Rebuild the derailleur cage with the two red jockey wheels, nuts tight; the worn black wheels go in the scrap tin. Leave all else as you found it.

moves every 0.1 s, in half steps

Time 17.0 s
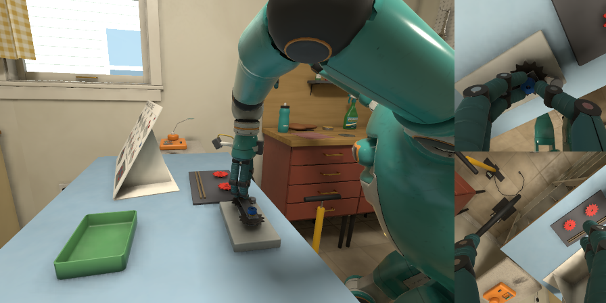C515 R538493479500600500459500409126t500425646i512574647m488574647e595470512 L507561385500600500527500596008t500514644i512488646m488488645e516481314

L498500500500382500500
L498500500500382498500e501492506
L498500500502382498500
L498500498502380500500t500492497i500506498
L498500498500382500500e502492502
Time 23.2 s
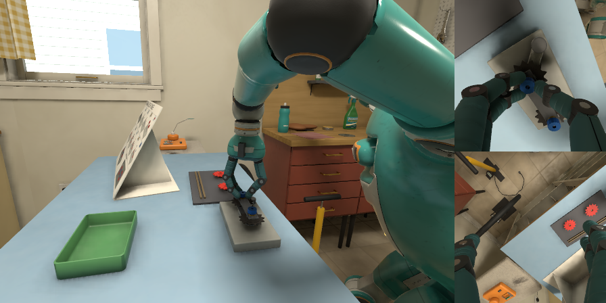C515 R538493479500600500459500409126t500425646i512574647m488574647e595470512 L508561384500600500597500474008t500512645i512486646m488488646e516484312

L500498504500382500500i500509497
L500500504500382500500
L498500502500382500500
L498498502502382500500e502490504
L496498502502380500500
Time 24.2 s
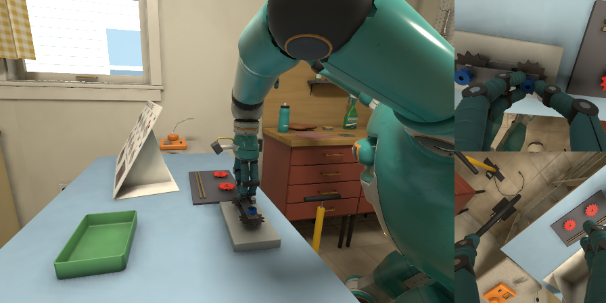C515 R538494479500600500459500409126t500425646i512574647m488574647e595470512 L507561385500600501460499592008t500513645i512486646m488488646e516480314

L496500498500382500500
L498500496500382498500
L498498496502382500500e504490500
L498498496500382500500
L500500496500382500500
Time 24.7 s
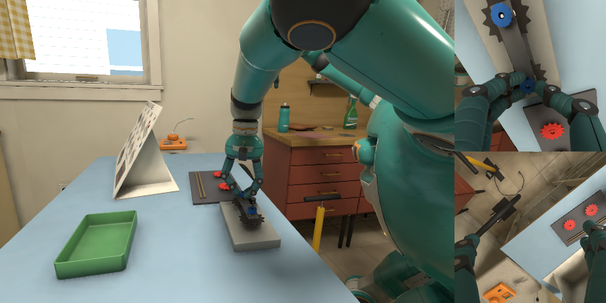C515 R538493479500600500459500409126t500425646i512574647m488574647e595469512 L506561384500600500400500505008t500512645i512486646m488487646e517478315

L500500496500382500500e504490500
L502498496502380500500
L502498496502382500500
L502500498500382498500e502490504
L504500498500390498500
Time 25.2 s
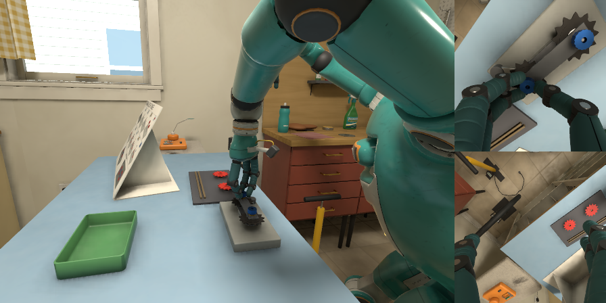C515 R538493479500600500459500409126t500425646i512574647m488574647e595470512 L506561383500600500452500412008t500512645i512486646m488488646e518476315

L502498498500432500500
L502498500500476500500
Lt500491496i500508497m500506498
Lt500492497i500506497m500504498
Lt500494498i500505498m500504499
Lt500498499i500502499m500501499
L500500500500506500500t500501500i500499500m500499500
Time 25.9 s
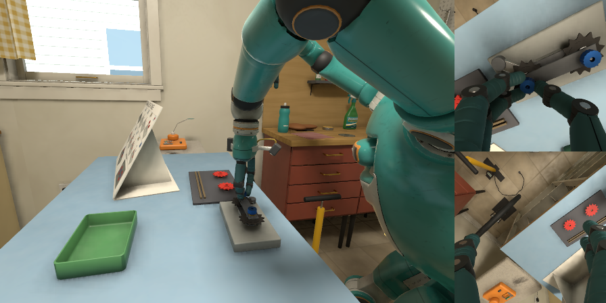C515 R538493479500600500459500409126t500425646i512574647m488574647e595470512 L506561383500600500471500404010t500513645i512486646m488487646e518475315

L500500500500528500500t500502500i500498500m500498500
L500500500500556500500t500503499i500497500m500497500
L498500500500586500500t500503499i500497500m500497500e500500500
L498500502500608500500m500497500
L498500502500616502500t500501500
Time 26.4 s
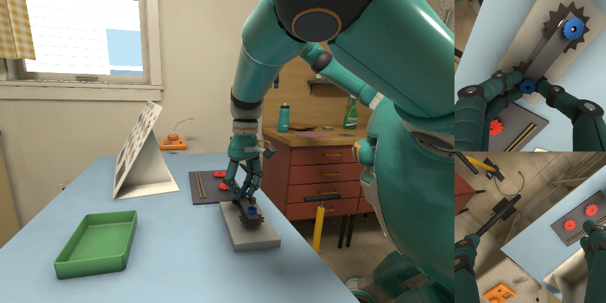C515 R538493479500600500459500409126t500425646i512574647m488574647e595470512 L506561384500600500421500439017t500517644i512482646m488483646e518476315

L498500502500618502500t500501501
L500500502498618500500t500502501m500499500e496506502
L500500502498618500500
L500500504500618500500
L502500502500618500500t500501500e498506500
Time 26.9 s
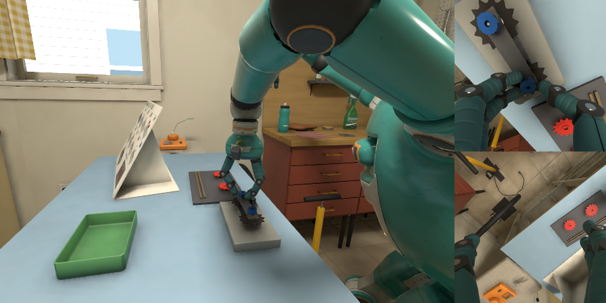C515 R538493479500600500459500409126t500425646i512574647m488574647e595470512 L506561384500600500411500545020t500519645i512482646m488482646e517479314

L502500502500618502500
L502500502500618502500
L502500500498618500500e498506500
L502500500500618500500
L504500500500618500500e500502500
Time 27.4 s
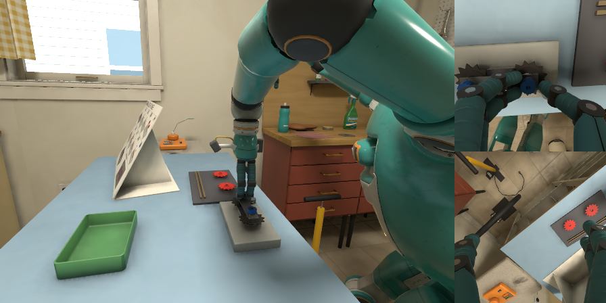C515 R538494479500600500459500409126t500425646i512574647m488574647e595470512 L507561385500600500491500600021t500520645i512482646m488482646e516481314

L504500500500618500500
L502500500500618500500
L502500496500616502500e500508498
L502500496500618502500
L502500498500618500500e500504498
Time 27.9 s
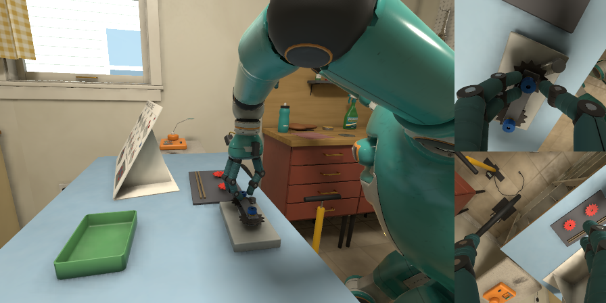C515 R538493479500600500459500409126t500425646i512574647m488574647e595470512 L508561384500600500591500542021t500520645i512482646m488482646e516482313

L500500498498618500500
L498498498498620502500
L500500496500620500500e500506500
L500500498500620500500
L498500498500618500500
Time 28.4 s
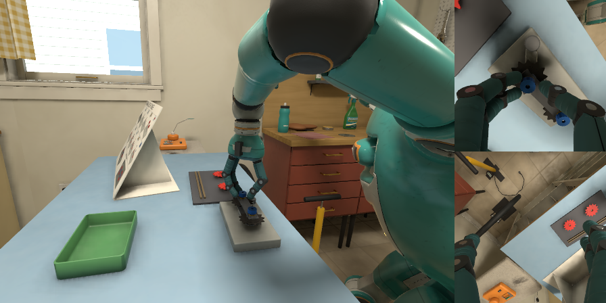C515 R538494479500600500459500409126t500425646i512574647m488574647e595470512 L507561383500600500577500437021t500520645i512482646m488482646e516484312

L498500498498608500500e500502498
L498500498500568500500
L500500500500524500500
hold
hold
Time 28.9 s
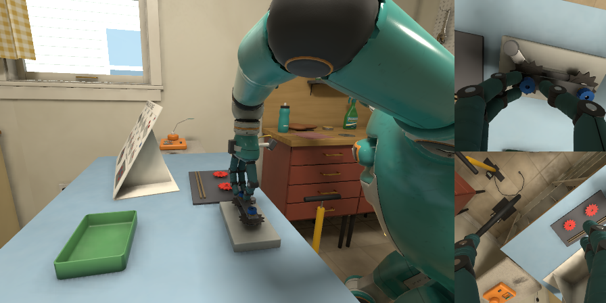C515 R538493479500600500459500409126t500425646i512574647m488574647e595470512 L507561383500600500535500406021t500520645i512482646m488482646e516484312

Lt500496500i500504500m500503500
Li500505500m500504500
Lt500496500m500504500
Lt500496500i500505500m500504500
Lt500496500i500499500m500504500
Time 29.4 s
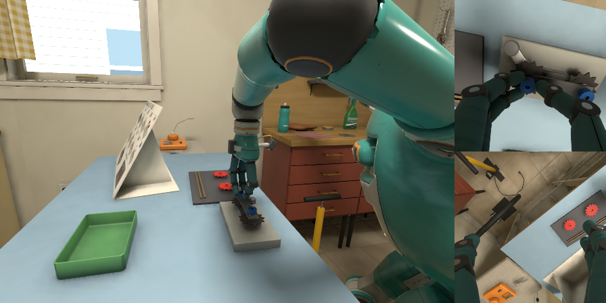C515 R538493479500600500459500409126t500425646i512574647m488574647e595470512 L507561383500600500535500406012t500515645i512485647m488486647e516484312

L500500500500496500500t500496500i500499500m500499500
L500500500500472500500t500498499i500504499m500502499
L500500502500444500500t500494497i500509497m500505498
L500500502500416500500t500493496i500510496m500508497e500492504
L502500502500394500500t500492497i500508498
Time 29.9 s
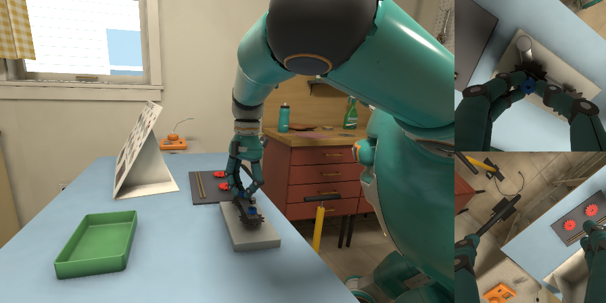C515 R538493479500600500459500409126t500425646i512574647m488574647e595470512 L507561383500600499576499435009t500513645i512487646m488487646e516484312

L502500502502384500500t500491497i500508498
L500500502502380500500t500490496i500508497m500507498e502492500
L500500502500382500500t500489495i500509496m500508497
L500500504500382500500t500488495i500510496
L498500502502380500500e501496506
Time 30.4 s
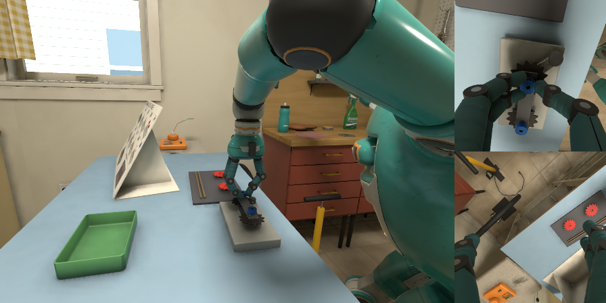C515 R538493479500600500459500409126t500425646i512574647m488574647e595470512 L508561384500600500596500529008t500513645i512487646m488488646e516483313

L498500502502380500500
L498498502500382500500e500492504
L498500502500382498500
L496500502502382500500e502490504
L496500500502382500500
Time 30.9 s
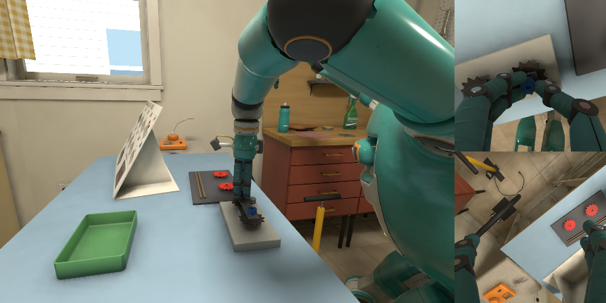C515 R538494479500600500459500409126t500425646i512574647m488574647e595470512 L507561385500600500505500600008t500513645i512487646m488488646e516481314

L496498500500380500500
L496500500500380500500e500494504
L498500498500382500500
L498500498502382500500e504490500
L498500498502382500500
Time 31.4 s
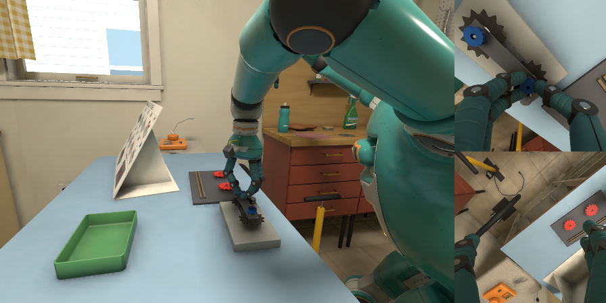C515 R538493479500600500459500409126t500425646i512574647m488574647e595470512 L506561384500600500412499547008t500513645i512487646m488488646e517479314

L498498496500382500500
L500500496500382498500e502492504
L500500496502382498500
L500500498500380500500e504486502
L502500498500380500500
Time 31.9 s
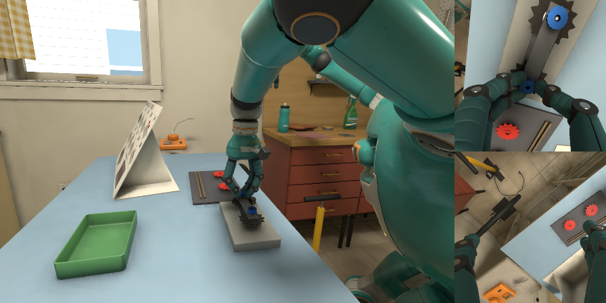C515 R538493479500600500459500409126t500425646i512574647m488574647e595470512 L506561384500600500420500441008t500513645i512487646m488488646e518477315

L502500498500382500500
L502500498500392500500
L502500498500432500500
L500500500500474500500
L500500500
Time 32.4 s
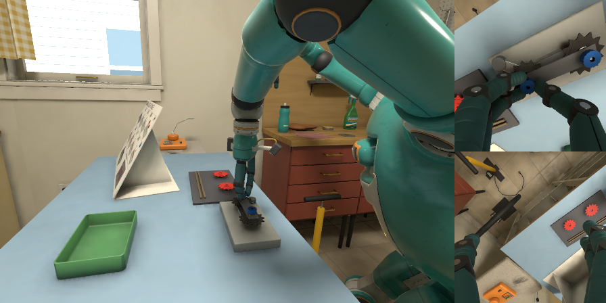C515 R538493479500600500459500409126t500425646i512574647m488574647e595470512 L507561383500600500471499404008t500513645i512487646m488488646e518476315

Le502492502
hold
hold
Lt500491496i500507497m500506498
L500500500500504500500t500497499i500502499m500502499
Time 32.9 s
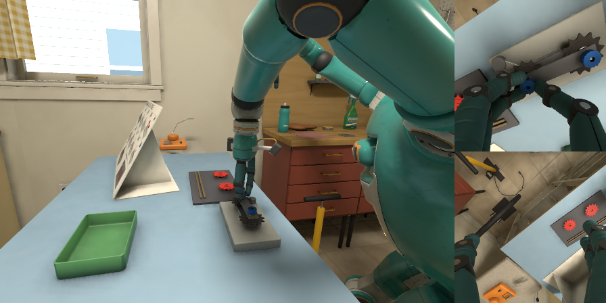C515 R538493479500600500459500409126t500425646i512574647m488574647e595470512 L507561383500600500470500404008t500513645i512487646m488487646e518475315

L500500500500528500500t500501500i500499500m500499500
L498500500500556500500t500502500i500498500m500498500
L498500502500586500500t500503500i500497500m500497500
L498500502500608500500t500504500i500497500m500496500e498506498
L498500502500616500500m500496500
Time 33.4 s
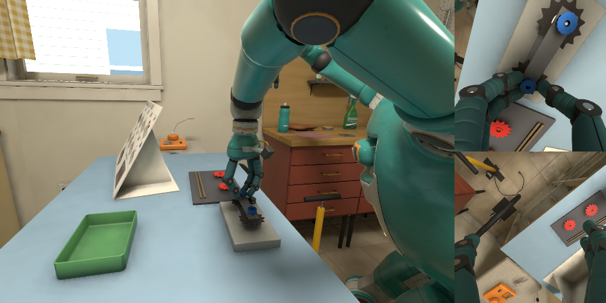C515 R538493479500600500459500409126t500425646i512574647m488574647e595470512 L506561384500600500414500448017t500517645i512483647m488484646e518477315

L498500502498618502500m500498500
L500500502498618502500t500501500i500499500e498504500
L502500502500618500500t500501500
L502500504500618500500t500501500m500499501
L500500502500618500500t500501500e498506500
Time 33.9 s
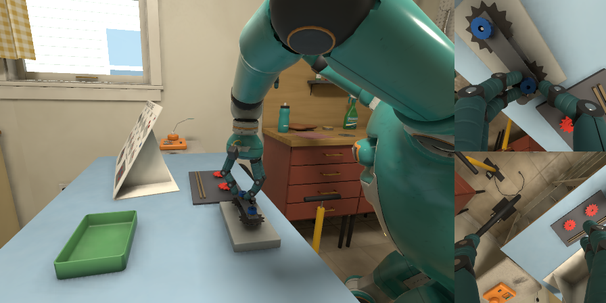C515 R538493479500600500459500409126t500425646i512574647m488574647e595470512 L506561384500600500416500554020t500519645i512482647m488482647e517479314

L502500502498618500500m500499500
L502498502500618500500
L502500502500618500500e500502496
L502500500500620502500
L504500500500620502500
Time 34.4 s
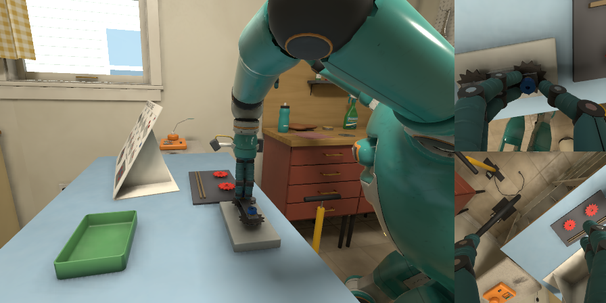C515 R538493479500600500459500409126t500425646i512574647m488574647e595470512 L507561385500600500512500599021t500520645i512482647m488481646e517480314

L504502498498618500500
L502500498498618500500e500502496
L502500498500620500500
L502500498500620500500
L500500498500618500500e500504498
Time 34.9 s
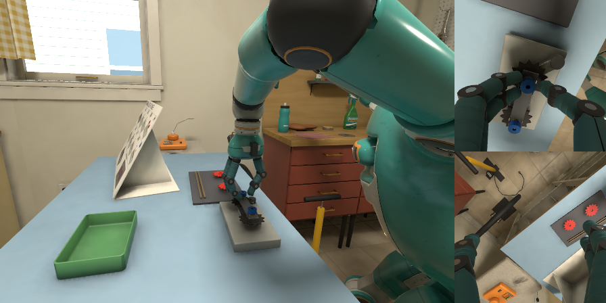C515 R538493479500600500459500409126t500425646i512574647m488574647e595470512 L508561384500600500591500542021t500520645i512482647m488481646e516483313

L500500498500616500500
L500500498500618502500
L500500496498618502500e500504498
L498500496498618500500
L498500500500618500500
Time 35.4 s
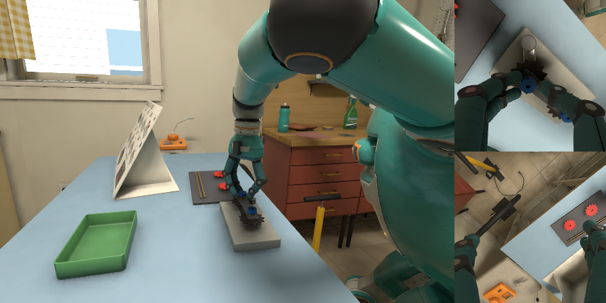C515 R538493479500600500459500409126t500425646i512574647m488574647e595469512 L507561383500600500570500429021t500520645i512482647m488481646e516484312

L498500500500610500500e500504498
L498500498498568500500
L500500500500524500500
L500500500500504500500
hold
Lt500496500i500505500m500503500
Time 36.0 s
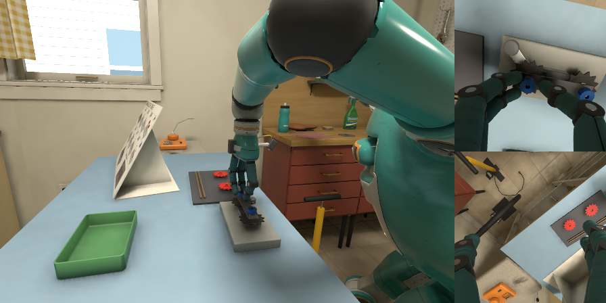C515 R538493479500600500459500409126t500425646i512574647m488574647e595469512 L507561383500600500535500406021t500520645i512482647m488481646e516484312

Lt500495500i500506500m500504500
Lt500495500m500504500
Lt500495500i500501499m500504500
Lt500495500i500500499m500504500
Lt500501500m500504500
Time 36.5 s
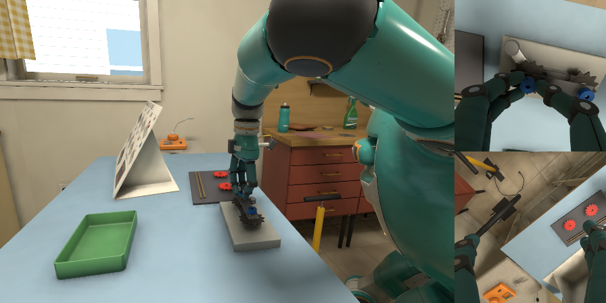C515 R538493479500600500459500409126t500425646i512574647m488574647e595469512 L507561383500600500535500406011t500514646i512485647m488486646e516484312

L500500500500496500500t500499500i500501500m500499500
L500500500500472500500t500494498i500505499m500503499
L502500500500444500500t500488495i500509497m500506497
L502500502502414500500t500488495i500509497m500508497
L502500502502392500500t500491496i500507497m500507497e502492502
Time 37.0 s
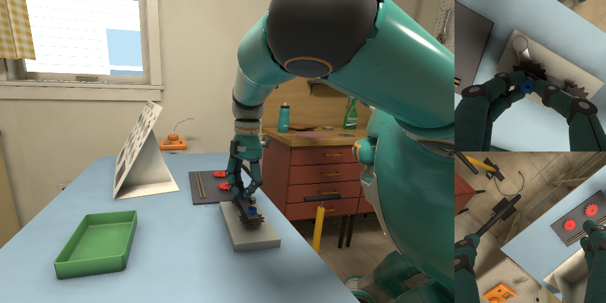C515 R538493479500600500459500409126t500425646i512574647m488574647e595469512 L507561383500600500569500427009t500512645i512486647m488487646e516484312

L500498504500384500500t500491496i500508497
L500500504500382500500t500490496m500507498
L500500504502382500500t500488495i500509497m500508497e500494504
L498498504502384500500t500487494
L498498502500382500500m500508497e501490508
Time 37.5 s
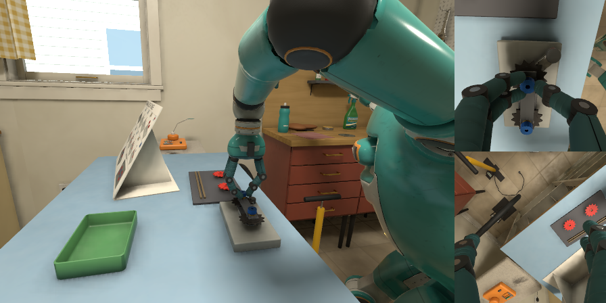C515 R538493479499600500459500409126t500425646i512574647m488574647e595469512 L508561384500600500598500518008t500513645i512486646m488488646e516483313

L496500502500382500500
L496500502502380500500
L496498502502382500500e502490502
L496500500502382500500
L496500500500382500500
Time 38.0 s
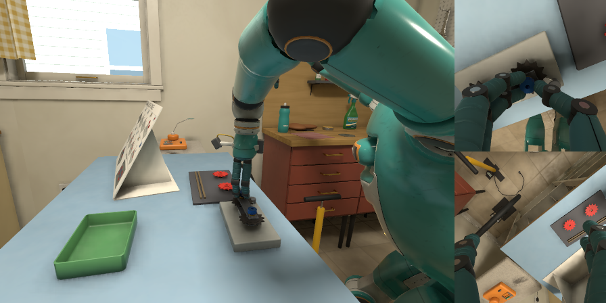C515 R538493479499600500459500409126t500425646i512574647m488574647e595469512 L507561385500600501516499599008t500512645i512486647m488487646e516481314

L496500498500380498500e502492502
L496500498500382500500
L496498498500382500500
L498500496502382500500e504492500
L498500496502382500500
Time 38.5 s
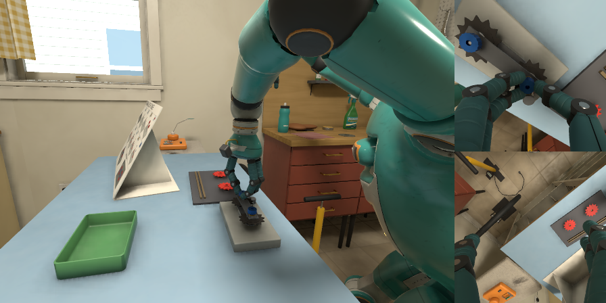C515 R538493479500600500459500409126t500425646i512574647m488574647e595470512 L506561385500600501418499557008t500512645i512486647m488487646e517479314

L498498496500382500500
L500500496500380498500e502492502
L500500496500380498500
L502498496500382500500
L502500496500382500500e504488502
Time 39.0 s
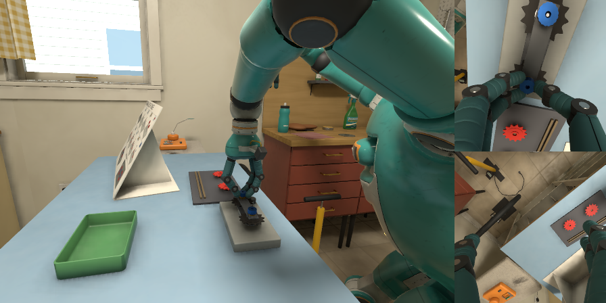C515 R538493479500600500459500409126t500425646i512574647m488574647e595470512 L506561384500600500413500451008t500512645i512486647m488487646e517477315

L502500498502382500500
L504498498500390500500
L502500498500432500500
L502500500500476500500
Lt500488495i500510496
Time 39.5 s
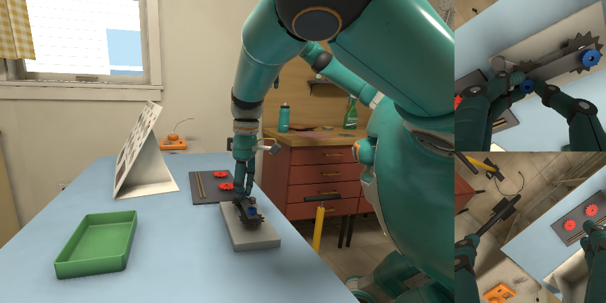C515 R538493479500600500459500409126t500425646i512574647m488574647e595470512 L506561383500600500471500404008t500512645i512486647m488487646e518476315

hold
Lt500491496i500507497m500507497
Lt500497499i500502499m500502499
L500500500500504500500t500501500i500499500m500499500
L500500500500528500500t500502500i500498500m500498500
L500500500500556500500t500503500i500497500m500497500e502496500
L498500502500586500500t500504500i500496500m500496500
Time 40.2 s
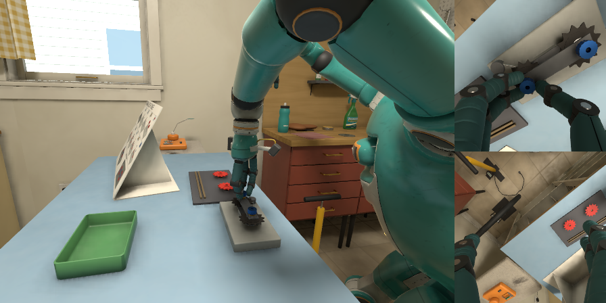C515 R538494479500600500459500409126t500425646i512574647m488574647e595470512 L506561383500600500451500413013t500515645i512484647m488485646e518475315

L498498502500608500500m500496500
L498498502500616500500i500499500
L498500502498618502500t500502500m500499500e496508500
L498500504498618502500
L500500504500618500500e498504500
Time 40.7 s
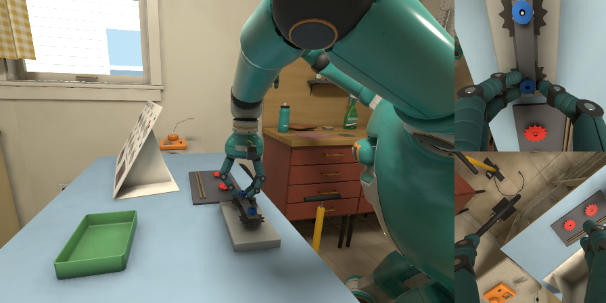C515 R538493479499600500459500409126t500425646i512574647m488574647e595469512 L506561384499600500400499501020t500519646i512481647m488482646e517478314

L500500502500618500500t500501500
L502500502500618500500
L504502502500618500500e498506500
L502500502500618502500
L502498502500618502500
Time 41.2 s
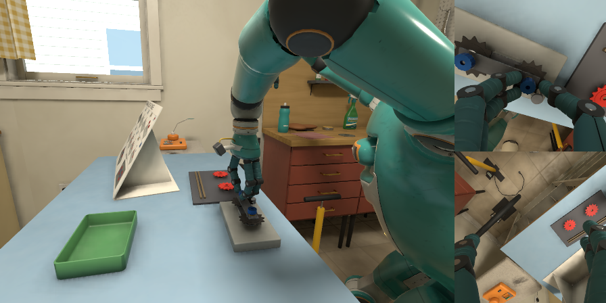C515 R538494479500600500459500409126t500425646i512574647m488574647e595469512 L507561385500600501458499591021t500520646i512481647m488482646e517480314

L502500500498610500500e498504500
L502502500498566500500
L500500500500524500500
hold
hold
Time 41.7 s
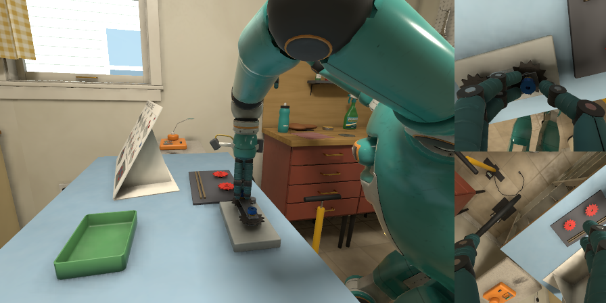C515 R538493479500600500459500409126t500425646i512574647m488574647e595469512 L507561385500600500510500599021t500520646i512481647m488482646e516480314

L502500500t500496500i500504500m500503500
Lt500495500i500505500m500504500
Lt500495500i500505500m500504500
Lt500495500i500502500m500504500
Lt500497500i500500499m500504501
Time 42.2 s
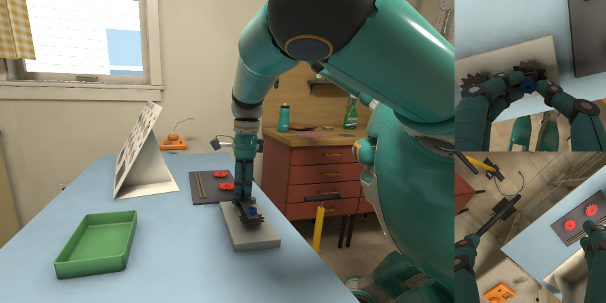C515 R538493479500600500459500409126t500425646i512574647m488574647e595469512 L507561385500600500510500600013t500515646i512485647m488485646e516480314

L500500500500494500500t500500499m500505500
L500500500500472500500t500495498i500505499m500503499
L498500500500446500500t500491496i500509498m500505497
L498500500500416500500i500508498e502492502
L496500498500394500500t500490496i500508497
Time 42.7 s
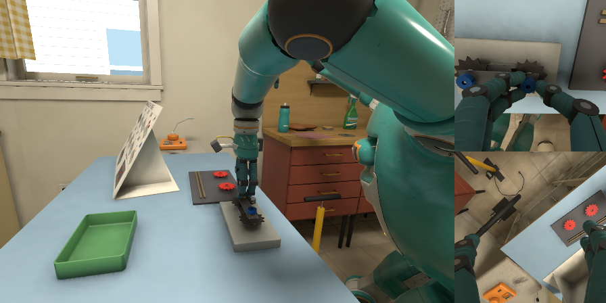C515 R538493479500600500459500409126t500425646i512574647m488574647e595470512 L507561385500600500471500596009t500514645i512487647m488487646e517480314

L498500498502382500500t500490496m500505498
L498500498502382500500t500489496m500507498e502494502
L500500498500382498500t500488495i500508497m500508497
L500500498500382498500e502490504
L500500496500382500500
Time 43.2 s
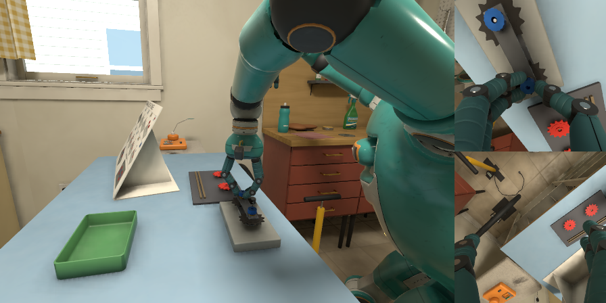C515 R538493479500600500459500409126t500425646i512574647m488574647e595470512 L506561384500600500401500515008t500513645i512487646m488487646e517478314

L502500496500384500500
L502500498500382500500e504488500
L502500498500382500500
L504500498500382500500
L502500498502390500500e504490502
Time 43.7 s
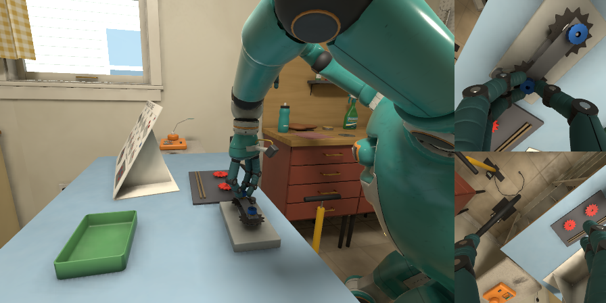C515 R538493479500600500459500409126t500425646i512574647m488574647e595470512 L507561383500600499443499418008t500513645i512487646m488487646e518476315

L502496498502432500500
L500494500500476500500
hold
hold
hold
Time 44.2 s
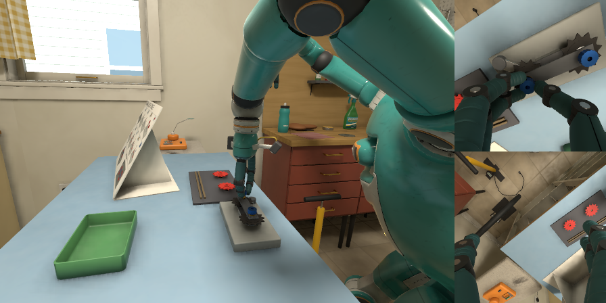C515 R538493479500600500459500409126t500425646i512574647m488574647e595470512 L507560383500600500471500404008t500513645i512487646m488487646e519475315

L500488500
L500478498500504500500
L489476485500528500500
L477478470500556500500
L465484453500578500500e514524457
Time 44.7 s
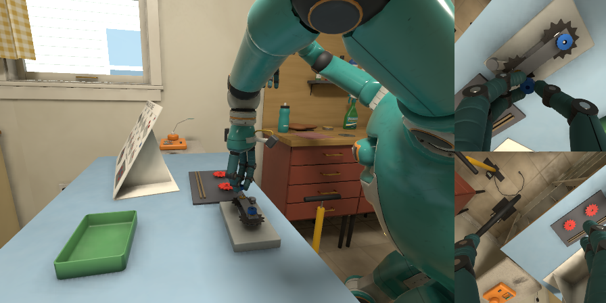C515 R538493479500600500459500409126t500425646i512574647m488574647e595470512 L503555379500600500444500417008t500513645i512487646m488487646e521475310

L459492444498592500500
L456498440498600500500m500509496
L456498442500602500500
L458504442498600502500
L458512442498600502500
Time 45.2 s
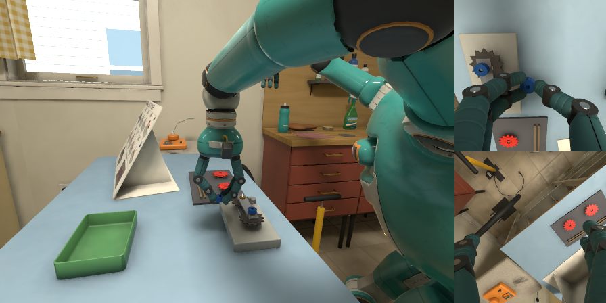C515 R538493479500600500459500409126t500425646i512574647m488574647e595470512 L492555363500600500400500496008t500512645i512487646m488488645e526481298

L459526446498602500500
L461542449500608500500e509510485
L470554459500610500500
L481560474498610502500
L489560485498604502500
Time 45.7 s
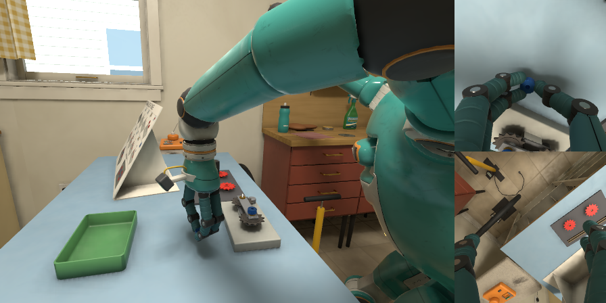C515 R538493479500600500459500409126t500425646i512574647m488574647e595470512 L484568351500600500443500582008t500512645i512487646m488488645e527485295

L493548495500586500500
L498534500500560500500
L502524500500528502500
L502516500
hold
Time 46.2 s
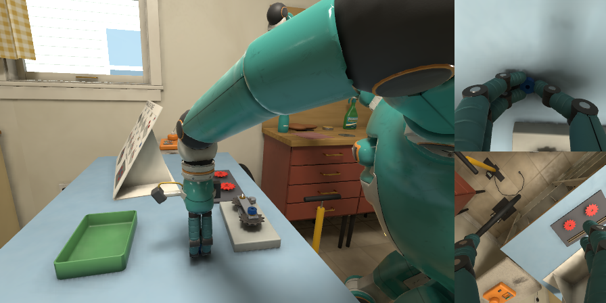C515 R538493479500600500459500409126t500425646i512574647m488574647e595470512 L483575351500600500476500597008t500512645i512487646m488488645e525488296

L500502500
hold
hold
Lt500494497i500505498m500504498
Lt500499500i500501500m500501500
Lt500501500i500499500m500499500
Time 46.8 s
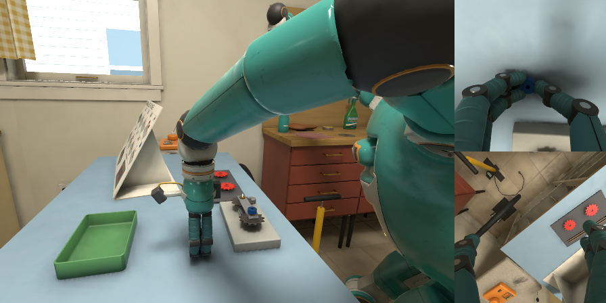C515 R538493479500600500459500409126t500425646i512574647m488574647e595470512 L483575351500600500476500597009t500513645i512487646m488487646e525488296

Lt500502500i500497500m500498500
Lt500504500i500496500m500496500
L500500500500504498500t500507500i500493500m500493500
L500488500500526500500t500508500i500493500m500493500
L500474500500554500500m500496500
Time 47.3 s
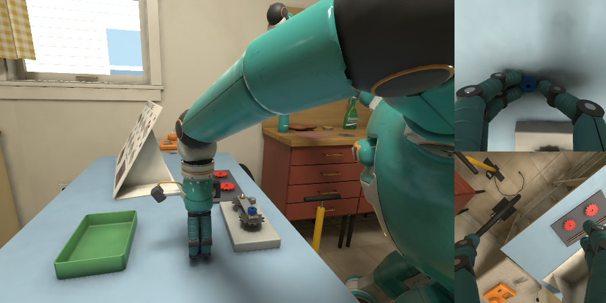C515 R538494479500600500459500409126t500425646i512574647m488574647e595470512 L483575351500600500484500599022t500520645i512480646m488481646e525488296

L500462500500580500500i500499500e508484497
L502456502500598500500
L509448505498602500500t500500501
L515444507498604500500t500499500
L523444512500606500500
